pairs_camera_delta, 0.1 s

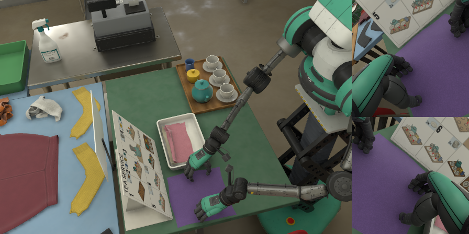R 104 257 1483, 9 74 66, -94 29 -19, 60, tips 15 9 124, 21 84 125, 4 84 124, -13 84 122, -28 87 109. L 137 377 1367, 7 62 78, 99 -12 1, 60, tips 15 -9 124, 21 -84 125, 4 -84 125, -13 -85 121, -28 -87 109. Base. Camera 1282, -7 -68 -73

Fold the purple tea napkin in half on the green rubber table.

R: position x=+0 y=+3 z=+3 grip=-1 thumb thumb_x=+0 thumb_y=+0 thumb_z=+0 index index_x=+0 index_y=+0 index_z=+0 middle middle_x=+0 middle_y=+1 middle_z=+0 ring ring_x=+0 ring_y=+0 ring_z=+0 little little_x=+0 little_y=+0 little_z=+0 | L: position x=+0 y=+2 z=+2 thumb thumb_x=+0 thumb_y=-1 thumb_z=+0 index index_x=+0 index_y=+0 index_z=+0 middle middle_x=+0 middle_y=+0 middle_z=+0 ring ring_x=+0 ring_y=-1 ring_z=+0 little little_x=+0 little_y=+1 little_z=+0 | base forward=+0 left=+0 turn_left=+0.0
